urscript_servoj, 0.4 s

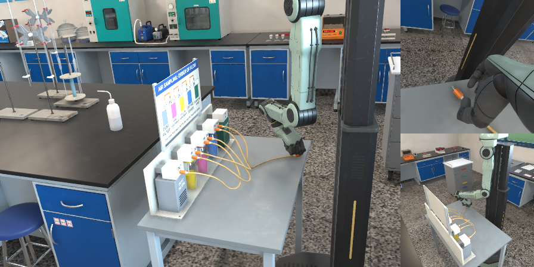R joints 62 -5 88 -22 -109 166, 115 -281 29, -10 -25 -96, -72 69 -11, 14, tips 22 33 128, 23 79 130, 8 53 89, -13 48 79. Torso joints 832. Base. Camera 72 1459 895, 26 -88 -39, -97 -25 -9
servoj([1.0745, -0.0877, 1.5336, -0.3772, -1.9010, 2.8920])
rq_move(225)
set_thumb([0.022, 0.033, 0.128])
set_index([0.023, 0.079, 0.130])
set_middle([0.008, 0.053, 0.089])
set_ring([-0.013, 0.048, 0.079])
set_torso([0.832])
set_base([0.000, 0.000, 0.0000])

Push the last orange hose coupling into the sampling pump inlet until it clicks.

servoj([1.1537, -0.0147, 1.3845, -0.3538, -1.8840, 2.9097])
rq_move(224)
set_thumb([0.022, 0.034, 0.128])
set_middle([0.008, 0.052, 0.089])
set_ring([-0.013, 0.049, 0.079])
